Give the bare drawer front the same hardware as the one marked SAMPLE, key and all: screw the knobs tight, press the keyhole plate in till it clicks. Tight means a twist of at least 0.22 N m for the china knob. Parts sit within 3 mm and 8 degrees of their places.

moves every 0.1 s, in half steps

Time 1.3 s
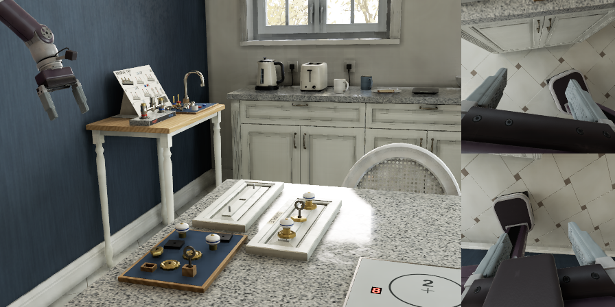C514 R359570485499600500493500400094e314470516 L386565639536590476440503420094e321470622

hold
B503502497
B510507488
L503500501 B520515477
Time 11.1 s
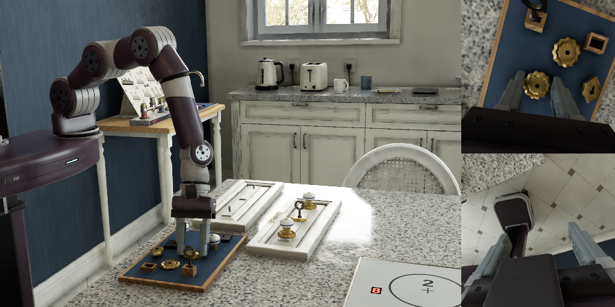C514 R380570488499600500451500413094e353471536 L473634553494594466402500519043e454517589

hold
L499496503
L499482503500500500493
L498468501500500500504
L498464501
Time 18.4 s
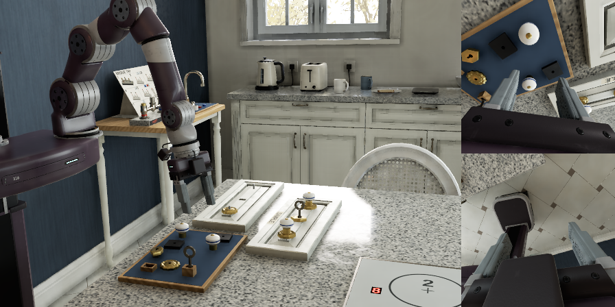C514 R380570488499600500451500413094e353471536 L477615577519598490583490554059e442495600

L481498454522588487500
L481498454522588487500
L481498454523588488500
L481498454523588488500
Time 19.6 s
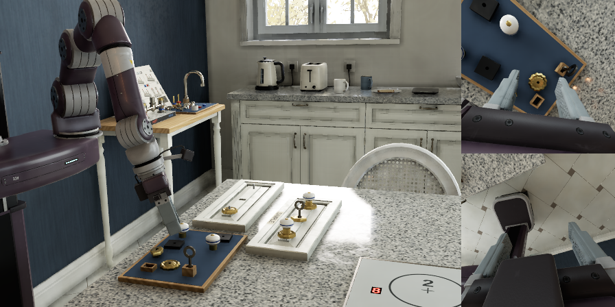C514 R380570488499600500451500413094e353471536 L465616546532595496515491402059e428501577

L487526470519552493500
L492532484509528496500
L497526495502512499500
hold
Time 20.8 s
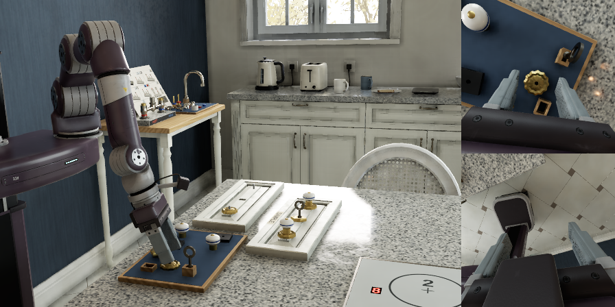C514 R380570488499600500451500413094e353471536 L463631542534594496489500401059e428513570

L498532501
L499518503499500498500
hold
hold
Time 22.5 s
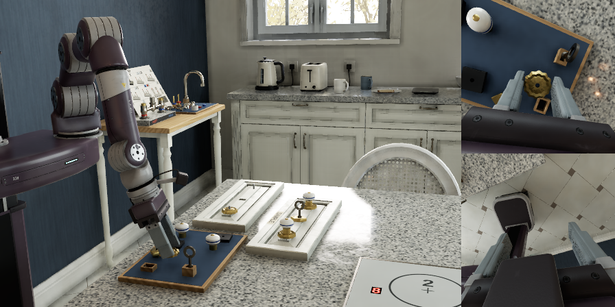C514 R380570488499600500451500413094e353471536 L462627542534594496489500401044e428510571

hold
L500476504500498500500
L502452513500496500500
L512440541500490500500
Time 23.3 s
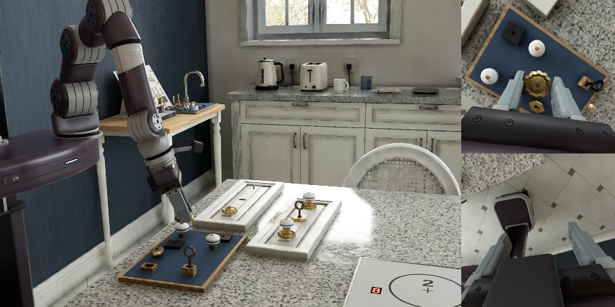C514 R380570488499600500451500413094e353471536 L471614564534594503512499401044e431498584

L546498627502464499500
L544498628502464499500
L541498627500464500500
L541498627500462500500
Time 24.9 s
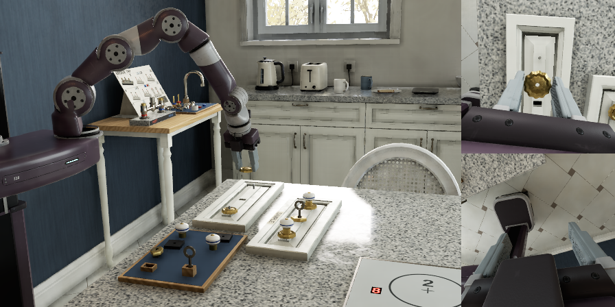C514 R380570489499600500451500413094e353471536 L510615669514594530590500457044e458506641

L528536582504482498500
L517544547
L507540519501496497500
L500522504
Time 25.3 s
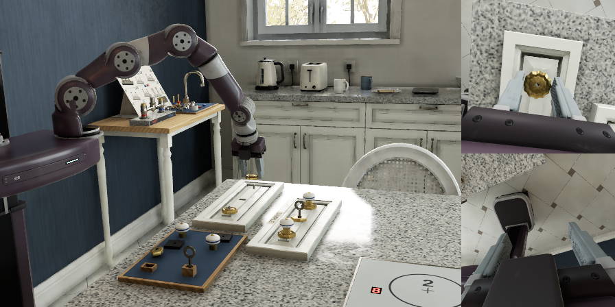C514 R381570489499600500451500413094e353471536 L513625678512594532593500463044e463516648

hold
L497498499502500499500
hold
hold
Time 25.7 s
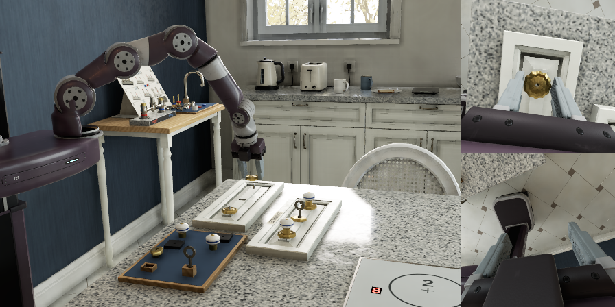C514 R380570489499600500451500413094e353471536 L513625678513594532593500463044e463517648

hold
hold
L496496497
hold
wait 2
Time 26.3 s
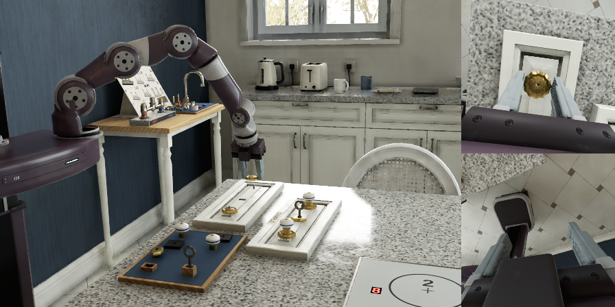C514 R380570489499600500451500413094e353471536 L513625678513594532593500463044e463517648

L499508494
L502518490500502500500
L503520492
L501518497
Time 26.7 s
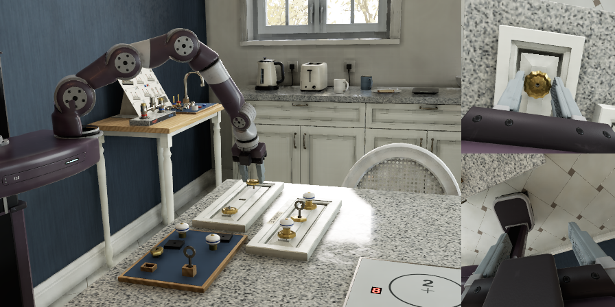C514 R380570489499600500451500413094e353471536 L514628676513594532593500462044e464520647

L497520499
L497520499
L497512499
hold
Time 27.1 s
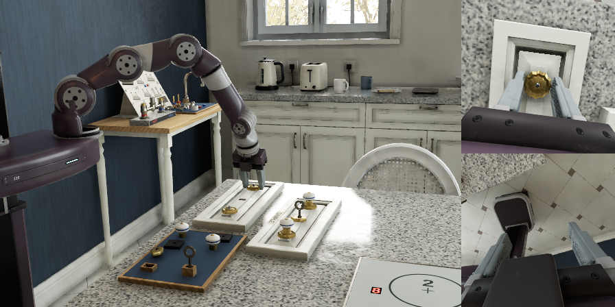C514 R380570489499600500451500413094e353471536 L514633676513594532593500462044e465523647

hold
hold
L497498499500500500514
L497498499500500500512
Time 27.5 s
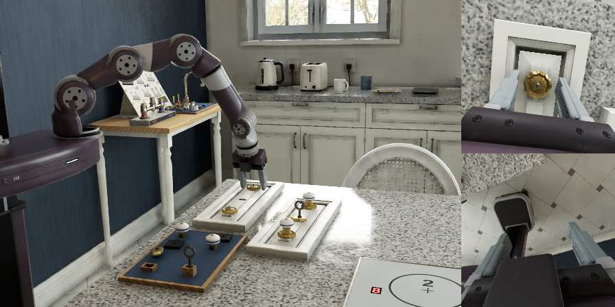C514 R380570489499600500451500413094e353471536 L514633676513594532593500462058e465523647

hold
hold
L498486501
L498468501
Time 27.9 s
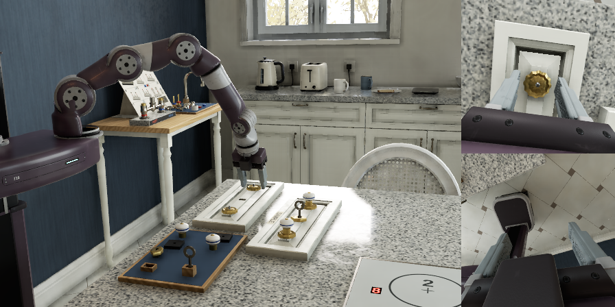C514 R380570489499600500451500413094e353471536 L514631676513594532593500462056e465522647

L495444494499498498500
L488420481498496496500
L476422456494488492494
L461446426489480487500
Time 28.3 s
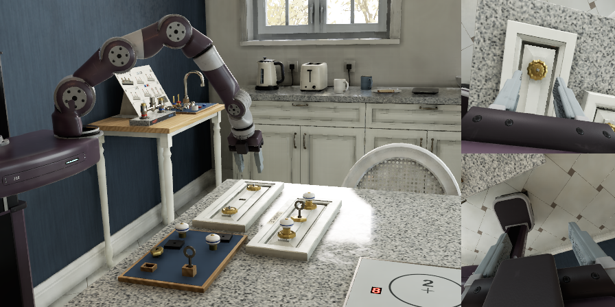C514 R380570489499600500451500413094e353471536 L511617670516594530595494468050e460510644

L450474404487474484500
L445490395486472485500
L442498393485472487500e476468447
L441500391487472491500e478474439
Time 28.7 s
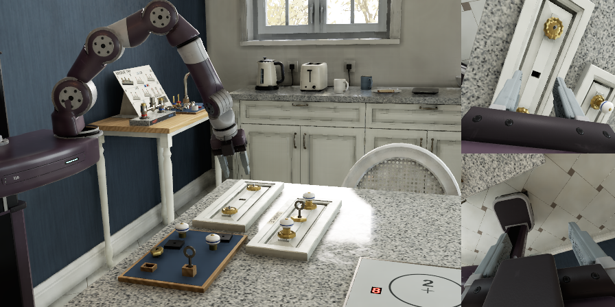C514 R380570489499600500451500413094e353471536 L499614647520595525598482489050e453500633

L438500390487474496500e478480439
L438502390486476498500
L438502390487478500500
L436504391488478504500
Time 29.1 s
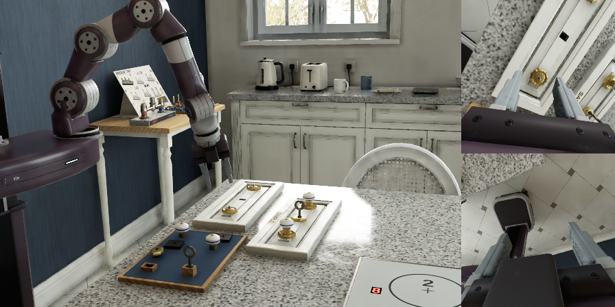C514 R380570489499600500451500413094e353471536 L488614627519596521598480506050e448496620

L436504391486478507500
L435502389482480509500
L434502390481484512500
L434502390479484515500
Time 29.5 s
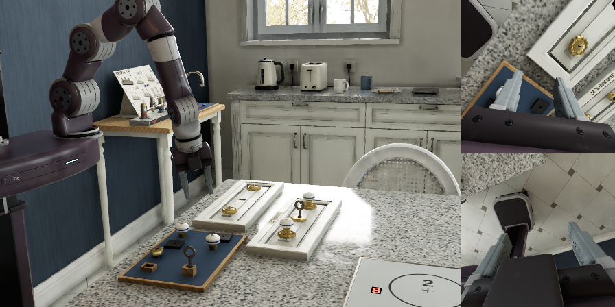C514 R380570488499600500451500413094e353471536 L473615601509599512596488523050e443494607

L439510396477486516500
L449524412480488514500
L462534438486492512500
L479540471490496507500
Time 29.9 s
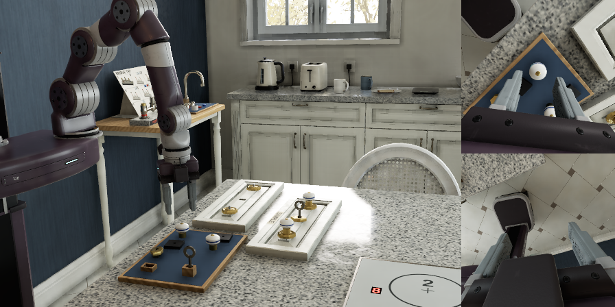C514 R380570488499600500451500413094e353471536 L464620584501600502595499532050e443497598

L491532491
L497514499
hold
hold
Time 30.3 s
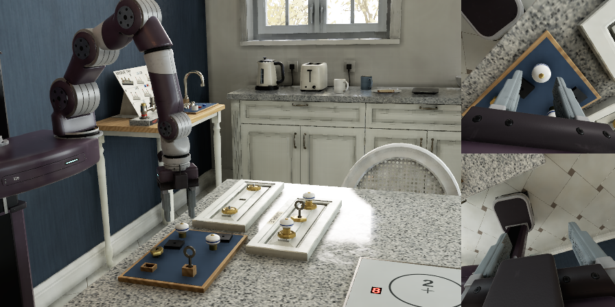C514 R380570488499600500451500413094e353471536 L464623584500600500595500532050e445500596

hold
hold
hold
L499500503
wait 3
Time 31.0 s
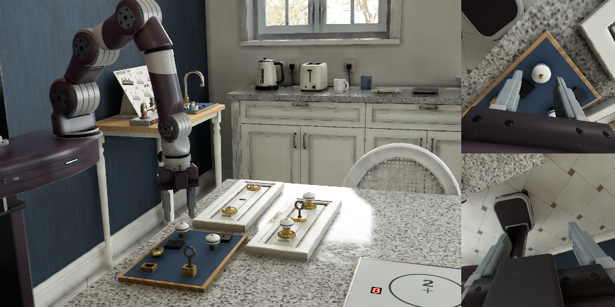C514 R380570488499600500451500413094e353471536 L464623584500600500595500532050e445500596

L502510504
L505524506500498500500
L504534507
L502538504
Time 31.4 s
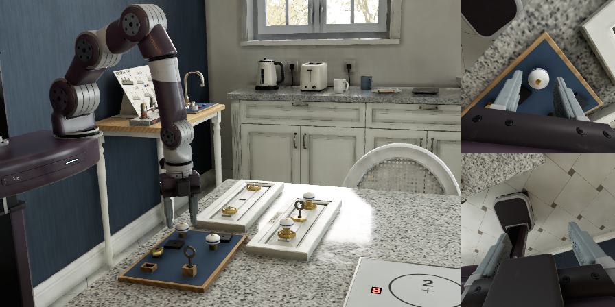C514 R380570488499600500451500413094e353471536 L465629585500600500594500533050e448504596

L499532503
L499520503
L498510501
L498502501
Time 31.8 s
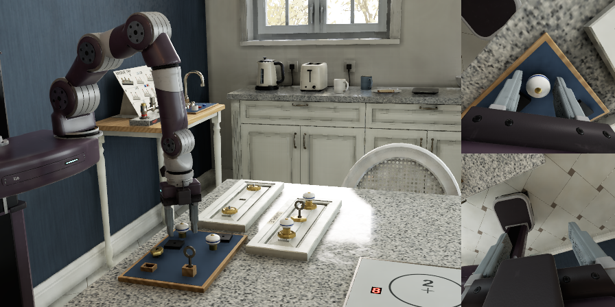C514 R380570488499600500451500413094e353471536 L465634585500600500595500533050e450508594

hold
hold
L498498501500500500478
hold
hold
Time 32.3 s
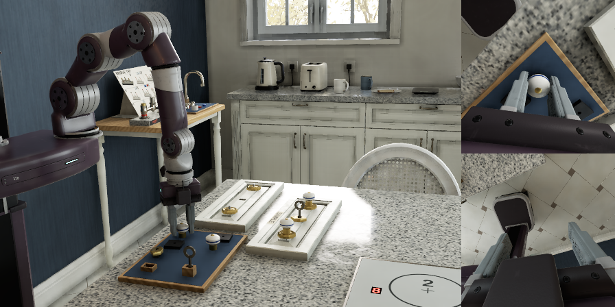C514 R380570488499600500451500413094e353471536 L465633585500600500595500533033e450508594

hold
L499496503
L499484503500500500494
L498468501
L498464501
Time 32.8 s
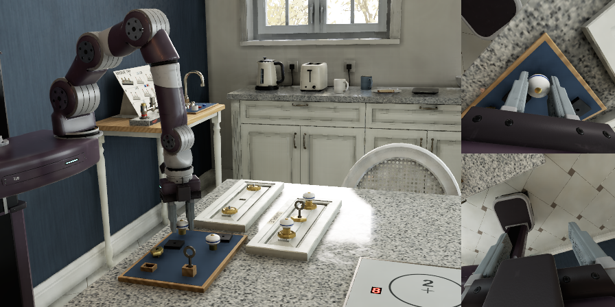C514 R380570488499600500451500413094e353471536 L465631585500600500595500533033e449505595

L498468501
L499480503
hold
L500498500
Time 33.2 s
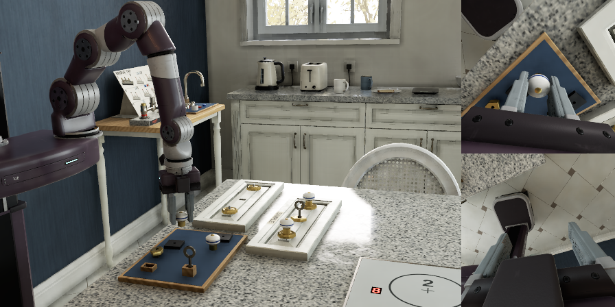C514 R380570488499600500451500413094e353471536 L465626585500600500595500533033e447502596

hold
L498494501
L499476503
L500456504500494500500
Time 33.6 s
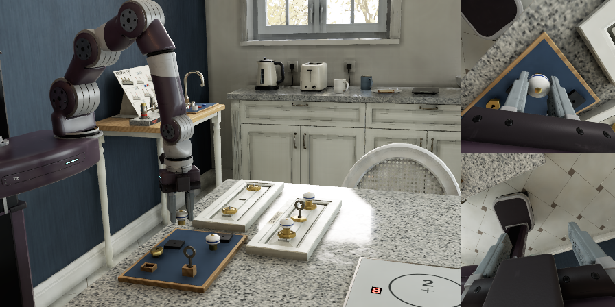C514 R380570488499600500451500413094e353471536 L465624585500600500595500533033e446500597

L505446511500470500500
L513448521500442500500
L519464529500422500500
L521484532500410500500
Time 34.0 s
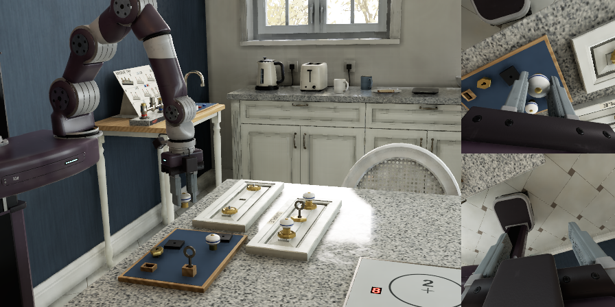C514 R380570488499600500451500413094e353471536 L467615588500600500581500559033e442493603

L522494531502406499500
L522496531502406499500
L522498531500406500500
L521498534500406500500
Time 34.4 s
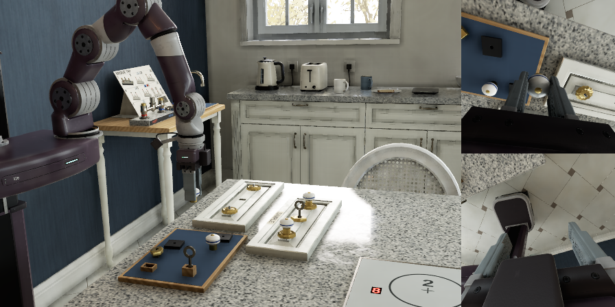C514 R380570488499600500451500413094e353471536 L473613595499600500514500599033e444494608

L521498534502406499500
L521498532501404497500
L521498532501404497500
L523498533502406499500
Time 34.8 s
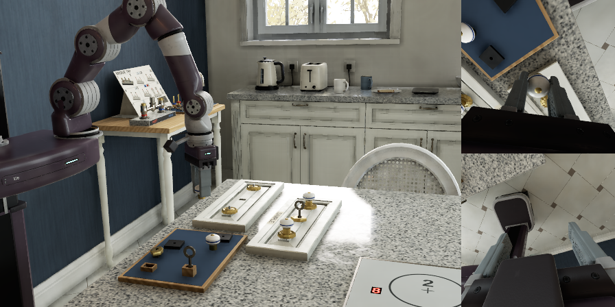C514 R380570488499600500451500413094e353471536 L478613602500600500445500584033e447494612

L522498531500406500500
L521498532501406497500
L521498534502406499500
L521498534502406499500
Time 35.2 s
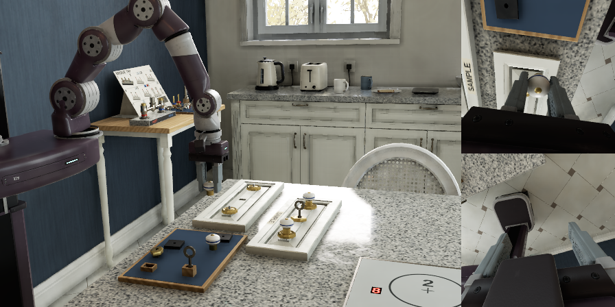C514 R380570489499600500451500413094e353471536 L483614609499600500404499528033e449496617

L522498531501404497500
L521498532501406497500
L521498532502406499500
L521498532502406499500
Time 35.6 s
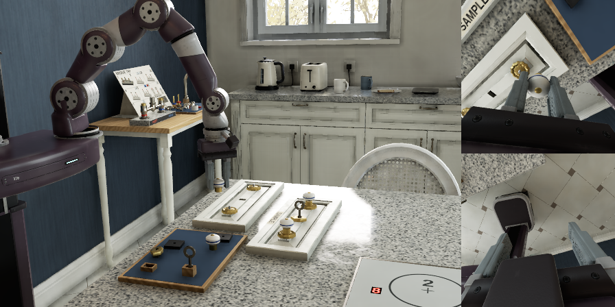C514 R380570489499600500451500413094e353471536 L488614616499600500409499458033e451497621

L523500533502406499500
L521508534502408499500
L519522529501416497500
L514536524501430497500
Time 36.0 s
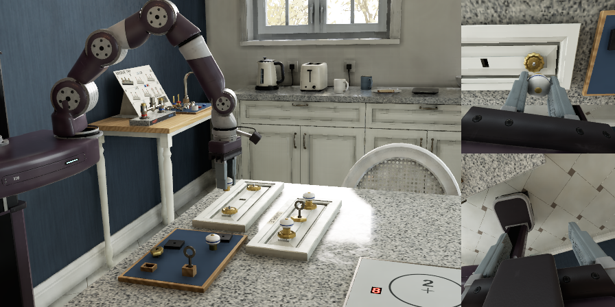C514 R380570489499600500451500413094e353471536 L493616622499600500456500410033e455501625

L509542513499460498500
L502540504500486500500
L498522501
L496506500
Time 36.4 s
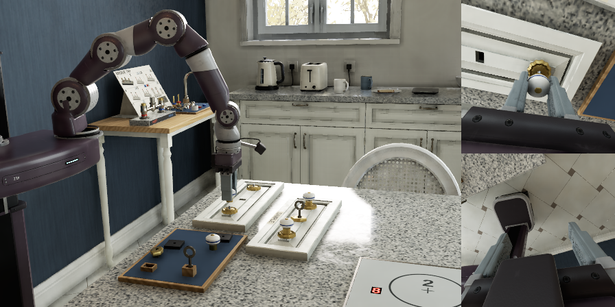C514 R380570489499600500451500413094e353471536 L495624624499600500473500404033e459507626

hold
hold
hold
hold
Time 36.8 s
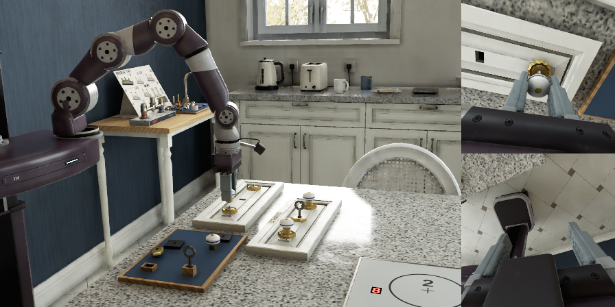C514 R380570489499600500451500413094e353471536 L494624624499600500473500404033e459507626

L499508498
L499518498
L499520498
L497516499
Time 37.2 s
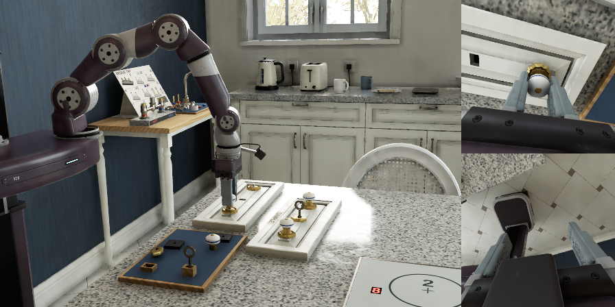C514 R380570489499600500451500413094e353471536 L495628624499600500473500404033e460510626

L497508499
L498502501
hold
hold
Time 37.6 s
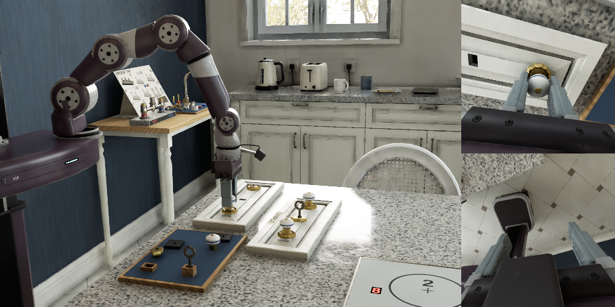C514 R380570489499600500451500413094e353471536 L495629624499600500473500404033e461510626

Re500502500 L498502501500550500500e507498501
L498502501500598500500
L498502501500618500500
L498502501498620501500
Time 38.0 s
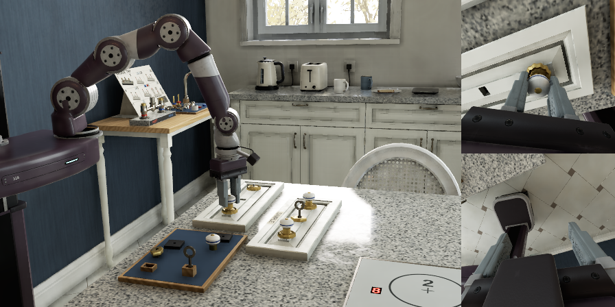C514 R380570489499600500451500413094e353471536 L495629624500600500425500434033e461510626

L498502501498620501500
L498502501498620501500
L498502501498620501500
L496502502501620502500
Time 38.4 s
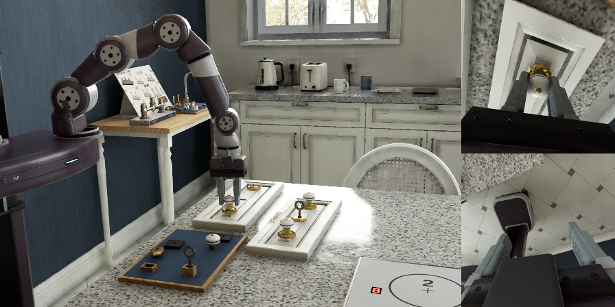C514 R380570489499600500451500413094e353471536 L495629624500600500404500528033e461510626

L496502502501620502500
L496502500499622503500
L496502500499622503500
L496502502501620502500
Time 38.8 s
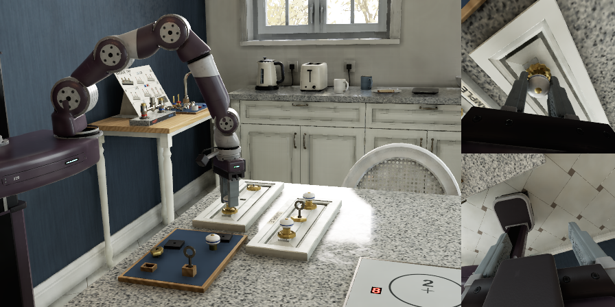C514 R380570489499600500451500413094e353471536 L495629624500600500462500593033e461510626

L496502502501620502500
L496502502501620502500
L496502502501620502500
L496502502500620500500
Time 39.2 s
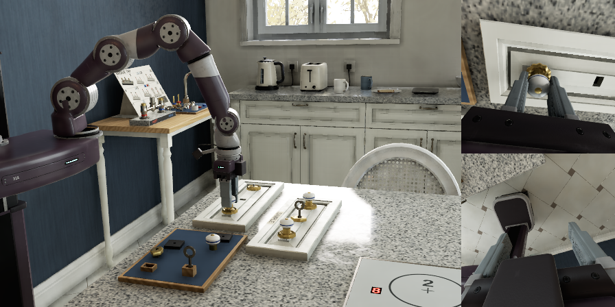C514 R380570488499600500451500413094e353471536 L495629624500600500548500588033e461510626

L496502502500620500500
L496502502500620500500
L496502502501620502500
L496502502501620502500
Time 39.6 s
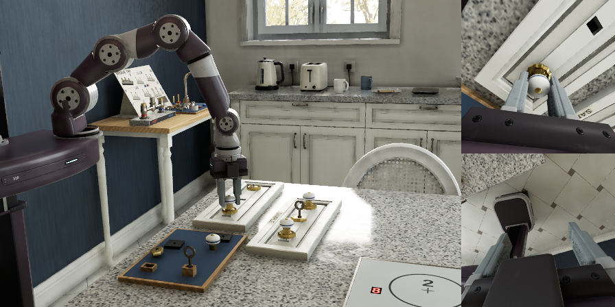C514 R380570488499600500451500413094e353471536 L495629624500600500598500517033e461510626

L496502502500620500500
L496502502498622501500
L496502502501622502500
L497502504501620502500
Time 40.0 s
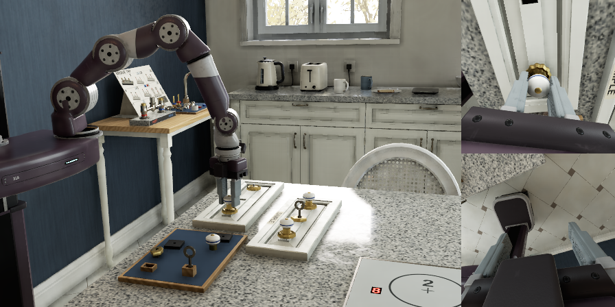C514 R380570489499600500451500413094e353471536 L495629624500600500575500434033e461510626

L497502504501620502500
L496502502500612500500
L498502501500570500500
L498502501501526502500
